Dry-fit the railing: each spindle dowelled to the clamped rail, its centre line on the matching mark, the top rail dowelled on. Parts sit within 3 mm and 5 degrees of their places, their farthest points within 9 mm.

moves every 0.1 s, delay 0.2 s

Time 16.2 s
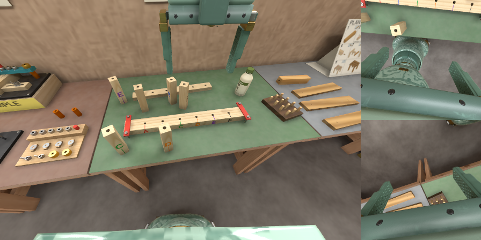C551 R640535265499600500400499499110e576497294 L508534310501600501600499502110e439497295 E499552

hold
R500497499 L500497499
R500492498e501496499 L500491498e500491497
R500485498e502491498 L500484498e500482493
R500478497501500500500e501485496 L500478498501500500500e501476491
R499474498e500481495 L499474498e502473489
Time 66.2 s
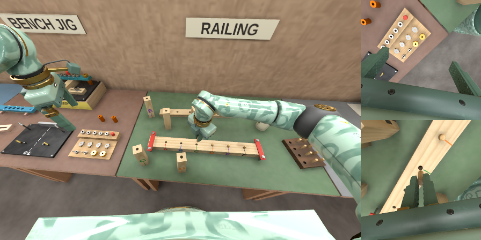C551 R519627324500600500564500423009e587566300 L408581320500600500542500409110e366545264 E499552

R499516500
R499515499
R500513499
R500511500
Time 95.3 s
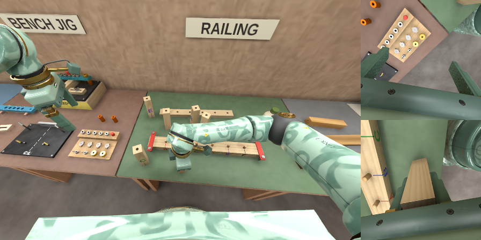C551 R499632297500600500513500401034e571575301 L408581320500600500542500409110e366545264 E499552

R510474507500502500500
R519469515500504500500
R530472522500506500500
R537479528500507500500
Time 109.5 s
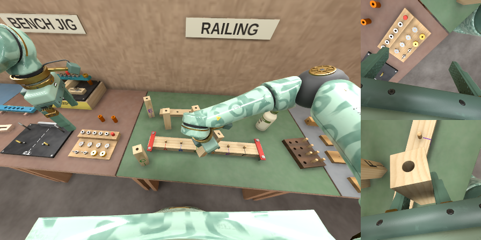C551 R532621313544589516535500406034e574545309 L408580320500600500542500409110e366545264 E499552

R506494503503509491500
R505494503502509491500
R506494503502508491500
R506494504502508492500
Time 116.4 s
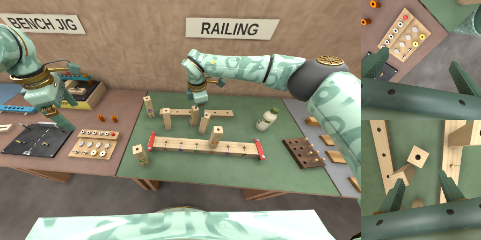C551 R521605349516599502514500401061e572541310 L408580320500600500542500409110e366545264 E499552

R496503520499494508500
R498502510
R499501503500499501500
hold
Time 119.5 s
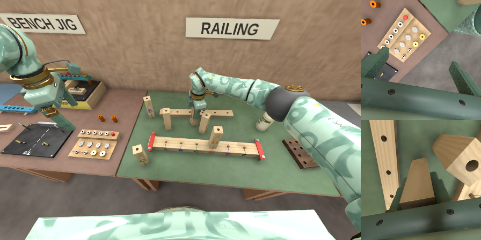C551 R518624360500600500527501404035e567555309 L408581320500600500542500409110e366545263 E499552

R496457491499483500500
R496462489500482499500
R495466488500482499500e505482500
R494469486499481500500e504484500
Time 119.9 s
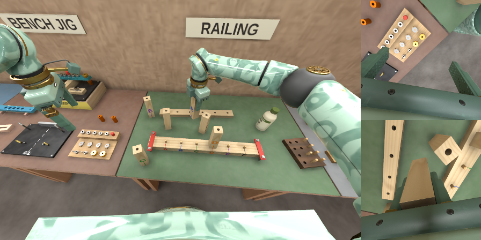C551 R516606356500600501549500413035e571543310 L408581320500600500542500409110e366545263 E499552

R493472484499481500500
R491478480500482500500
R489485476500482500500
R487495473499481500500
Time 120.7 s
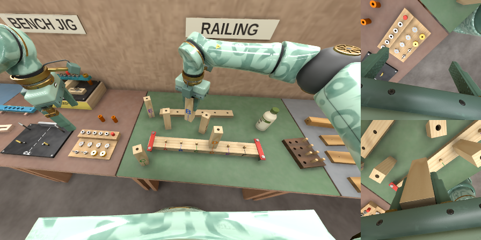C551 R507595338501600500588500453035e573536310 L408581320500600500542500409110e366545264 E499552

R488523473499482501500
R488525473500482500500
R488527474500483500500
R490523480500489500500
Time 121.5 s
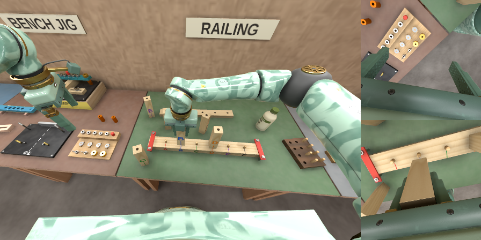C551 R499614320500600500600500491035e569546310 L408581320500600500542500409110e366545264 E499552

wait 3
R501499500
hold
hold
R500499500
hold
R500500501
R500502505
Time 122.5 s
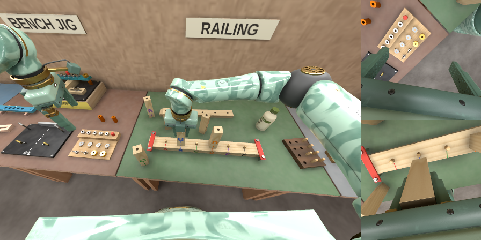C551 R499613321500600500600500490035e569546310 L408581320500600500542500409110e366545264 E499552

R500505510
R501509511
R501513508500499500500
R500514504
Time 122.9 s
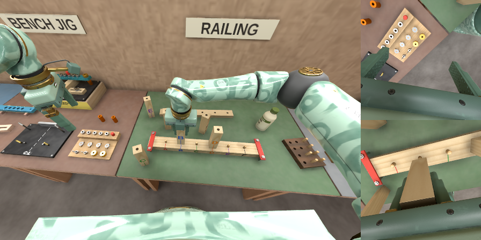C551 R499616324500600500600500490035e568548310 L408581320500600500542500409110e366545264 E499552

R500513501
R500512500
R501514499
R501518499
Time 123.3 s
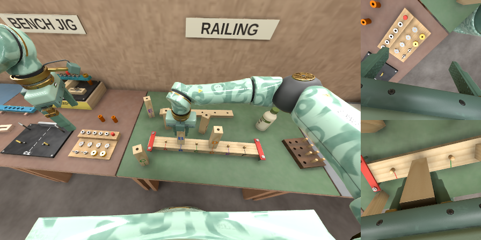C551 R499621326500600500600500491035e567551310 L408581320500600500542500409110e366545264 E499552

R501520500
R501520500
R501520499
R501523499500500500500
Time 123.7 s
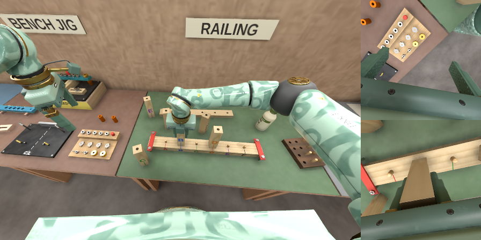C551 R499624326500600500600500491035e567553310 L408581320500600500542500409110e366545264 E499552

R500521500
R500517499
R500516499
hold
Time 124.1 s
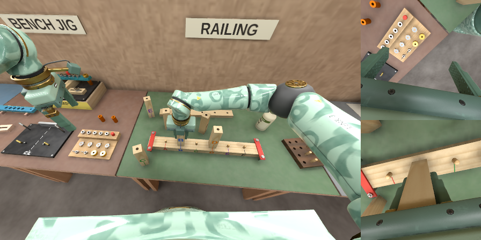C551 R499628326500600501600500491035e566555310 L408581320500600500542500409110e366545264 E499552

hold
R500507499
R500501499499500500518
R500499499
hold
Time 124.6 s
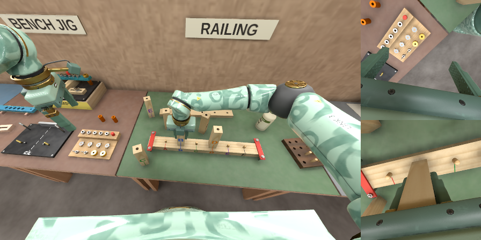C551 R499627326500600500600500491037e567554309 L408581320500600500542500409110e366545264 E499552

hold
R501498500
R500491500
R500481500
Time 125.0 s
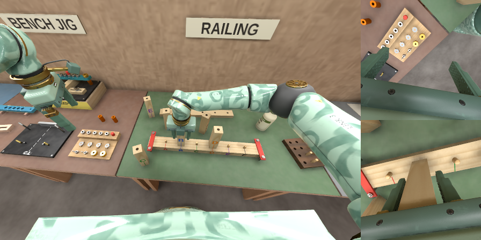C551 R499627325500600500600500491053e567554309 L408580320500600500542500409110e366545264 E499552

R500467499
R501455499
R500448500500502500500
R501447502500504499503
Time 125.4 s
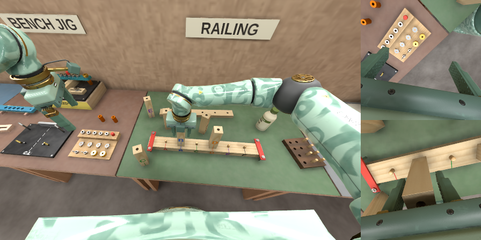C551 R499616325500600500600500491053e569546310 L408581320500600500542500409110e366545264 E499552

R504457514500507499500
R508470528500509500500
R513487542500510500500
R516500551500510500503
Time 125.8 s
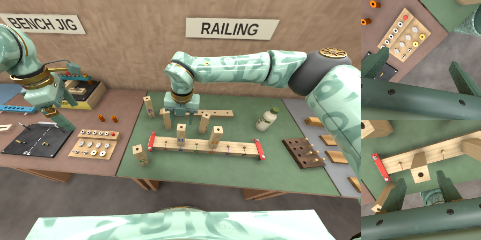C551 R501596330500600500599500483056e570535310 L408581320500600500542500409110e366545264 E499552

R516505553500510500500
R517506552500511500500
R522506544501511500500
R528506530501511500500
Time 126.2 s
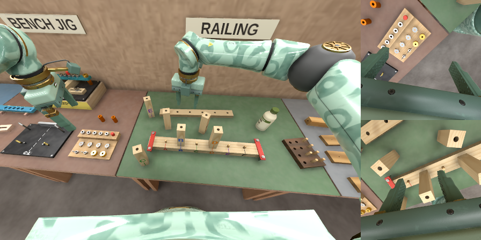C551 R507595351500600499595500468059e565535311 L408581320500600500542500409110e366545263 E499552

R535504502501511500500
R539504475501510500500
R536510467501509500500
R529518472500507499500
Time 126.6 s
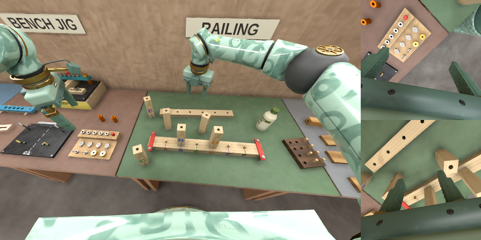C551 R520597358500600500588500453059e577536309 L408581320500600500542499409110e366545263 E499552

R515522484499504499500
R504521494499502500500
R500512498500501500500
hold
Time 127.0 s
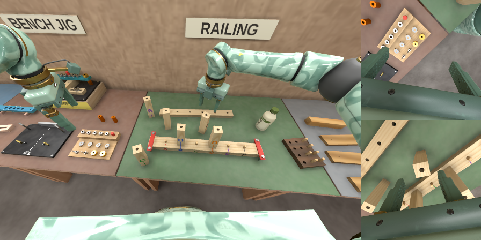C551 R530605349500600500584500445059e587541306 L408581320500600500542500409110e366545264 E499552

hold
hold
R500509500
R500520500500500500494
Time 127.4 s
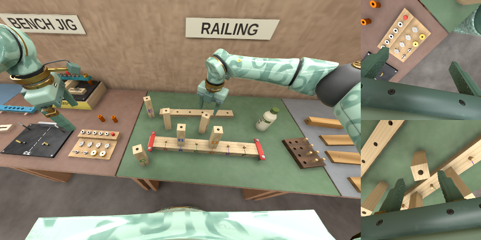C551 R530607349500600500583500445059e587541306 L408581320500600500542500409110e366545264 E499552

R500533500
R500542500
R500541499
R500534499
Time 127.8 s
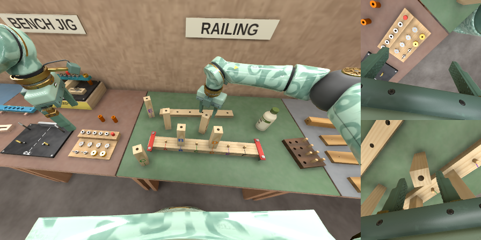C551 R530618349500600500583500445053e585549306 L408581320500600500542500409110e366545264 E499552

R500523499
R500514500
R500507500
hold
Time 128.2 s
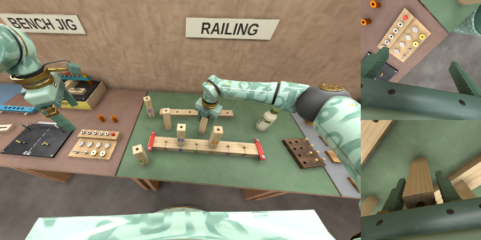C551 R530631349500600500583500444053e583556305 L408581320500600500542500409110e366545264 E499552

hold
R500499499500500500460
R500499499500500500460
R500500500500500500466
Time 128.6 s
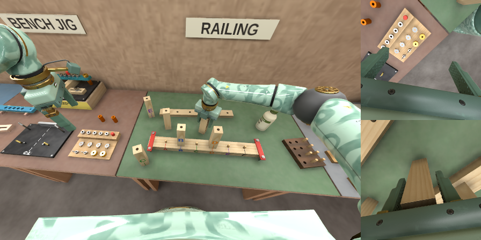C551 R530632349500600500583500445053e583556305 L408581320500600500542500409110e366545264 E499552

hold
hold
hold
R501491499
R503481500500501500500
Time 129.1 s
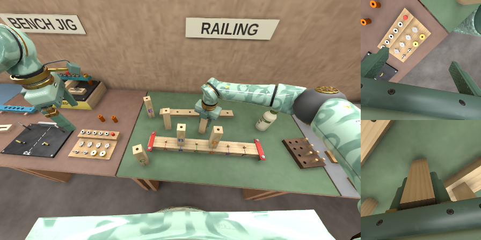C551 R530632349500600500583500445034e583556305 L408581320500600500542500409110e366545264 E499552

R513473502500506500500
R524470503500511500500
R532476505500515501500
R536484505500517500500
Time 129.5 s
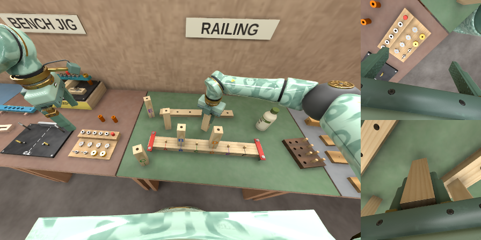C551 R536622350500600500578500438034e589550304 L408581320500600500542500409110e366545264 E499552

R536491505499518500500
R534494504500518500500
R533495500500518499500
R531495495500517499500
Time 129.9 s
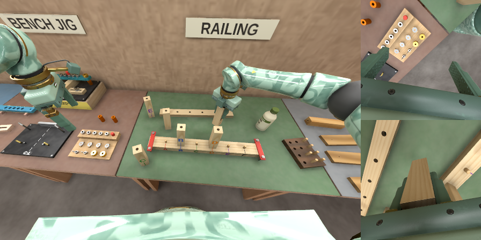C551 R551617352499600500559500419034e598548299 L408581320500600500542500409110e366545263 E499552

R529494488500517500500
R526494482500518500500
R520494476500518500500
R516495472499518500500
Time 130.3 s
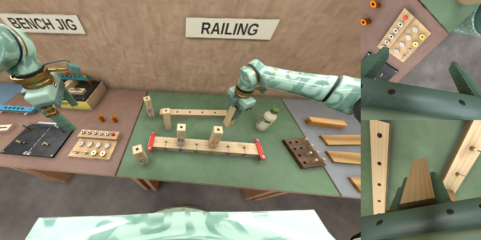C551 R563615347500600501535501406034e608547292 L408581320500600500542500409110e366545263 E499552

R512496468499517500500
R508496464499517500500
R507496461500517500500
R507497461500516500500
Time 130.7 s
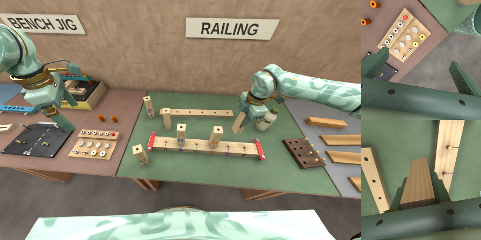C551 R569613333500600500509500400034e618547282 L408581320500600500542499409110e366545263 E499552

R506501468499511500500
R503504479499506500500
R501503489
hold
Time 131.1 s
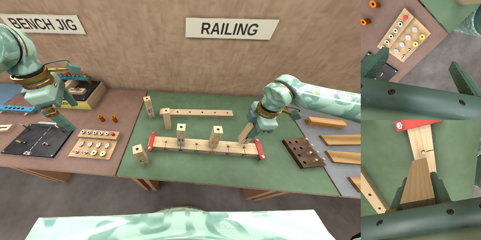C551 R571613320500600500491500400034e624547273 L408581320500600500542500409110e366545264 E499552

hold
hold
R506503499
R512506499
R513510499
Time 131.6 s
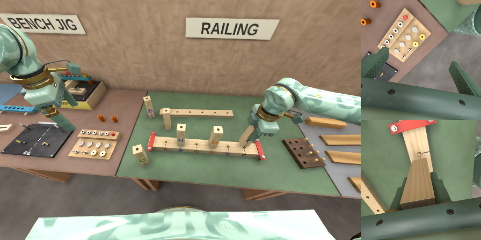C551 R571614319500600500491500400034e625547272 L408581320500600500542500409110e366545264 E499552

R509513498500501500500
R505514499
R502513499500500500500
R500513499
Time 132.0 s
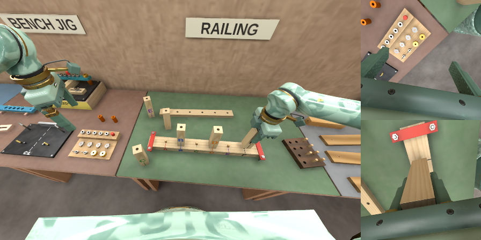C551 R576619318500600500490500400034e626549269 L408581320500600500542500409110e366545264 E499552

R500516499
R500520499
R501523499
R501523499
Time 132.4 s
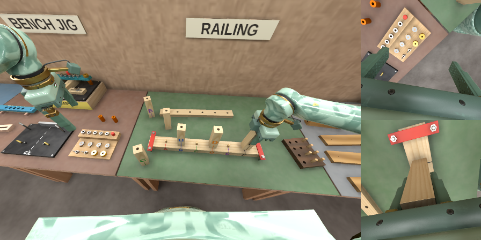C551 R577622319500600501490501400034e626550270 L408581320500600500542500409110e366545264 E499552

R500523499
R500523499
R501520499
R501517499
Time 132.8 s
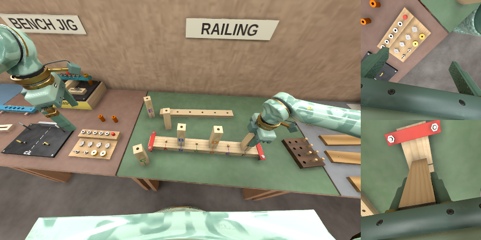C551 R577626319500600500490500400035e626552271 L408581320500600500542500409110e366545264 E499552

R501518499
hold
hold
R501509499 L507501507500502500496
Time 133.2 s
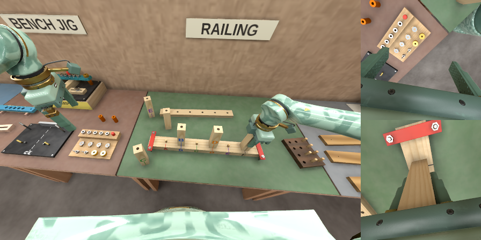C551 R576628320500600500490500400034e626552271 L408581320500600500542500409110e367545265 E499552

R502502499500500500518 L514502513500505500487
R501500499 L523503520500509500500
R501498499 L529504524500513500492
R500491499 L531504526500516500500
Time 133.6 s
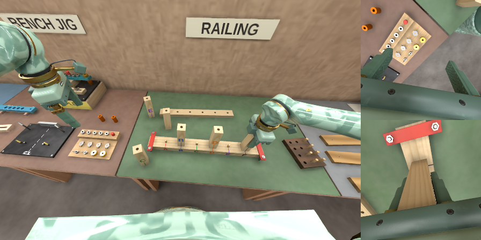C551 R576627318500600500490500400052e626552270 L414582324501600500535499406097e370546270 E499552

R500481500 L530505526500518500492
R500468500 L529505525501518500500
R500456499500499500500 L529505523501518500493
R500450499499497500500 L527505522501518500500
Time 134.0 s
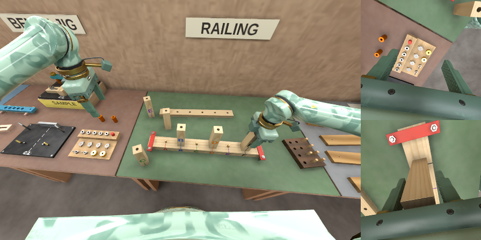C551 R576619318500600501490501400052e626549269 L427584336500600499510499400081e380550284 E499552

R501449500499493500500 L526505522501518499492
R503452500500488500500 L526505523500518499500
R506461500500485500500 L526505523500518500494
R513472500499483500500 L528504523501518500500
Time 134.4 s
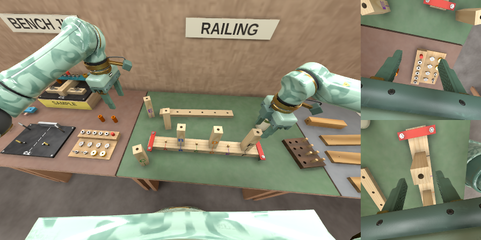C551 R577598318500600501501501400052e628541267 L439586346501600499483499402066e393553294 E499552

R518485500499484500500 L528505524501518500500
R514501500500488500500 L529505525501518500500
R506512500500492500500 L530506526501518500500e539501515
R502511500 L531508527501517499500e541497514
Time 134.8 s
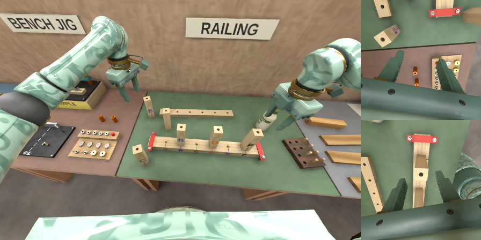C551 R582590318500600500521500402052e629538265 L450588355500600499460499409060e404555300 E499552

L530508526501514499500
L523509520501509500500
L514508512502505500500
L506505506
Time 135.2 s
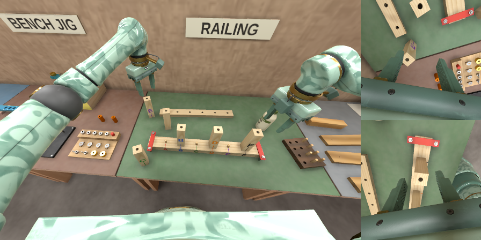C551 R583594319500600500526500404052e630539263 L464592366500600498439499421060e427554307 E499552

hold
L500500500500500500500
hold
hold
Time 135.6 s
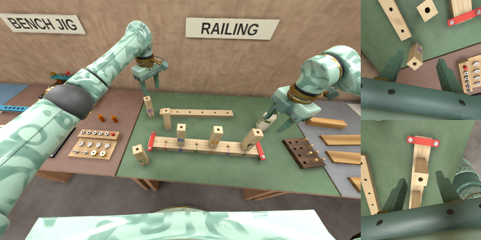C551 R583594319500600500526500403052e630539264 L466593368500600499437500422060e430555307 E499552

hold
L499500499
R499500499
hold
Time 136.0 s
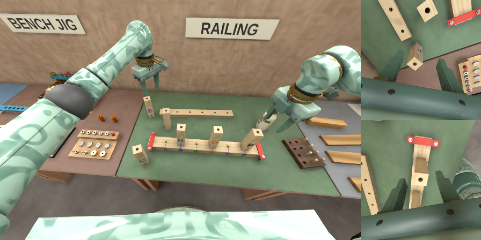C551 R583594319500600500526500403052e630539264 L466593368500600499437500422060e430555307 E499552

hold
hold
L505501496500503500500
L511504492500508500497
L517509487500514500500
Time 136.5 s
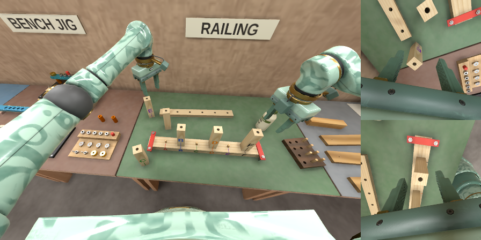C551 R583594318500600500526500403052e630539264 L466593367500600499436500423060e430555307 E499552

L520513484500518500500
L519516485500521500500
L516518487500522499496
L514521489500522499500
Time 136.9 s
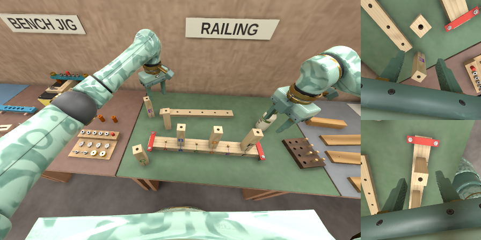C551 R583594318500600500526500403052e630539264 L474599362500600500419500442057e431561306 E499552

L511523491500521500500
L509526492500521500500
L508529494500521500500
L506535496500516500500
